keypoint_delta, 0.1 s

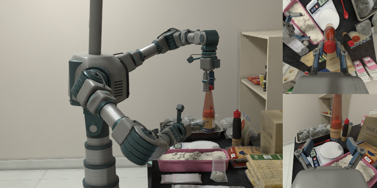R 200 447 1517, 53 0 85, 85 0 -53, 96. L 287 313 1598, -1 100 1, 63 0 78, 35. Base. Camera 627, -1 20 98, 100 4 0

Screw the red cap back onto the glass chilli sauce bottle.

R500500500500500500500500500 L546502501497500492509501506 B500500500
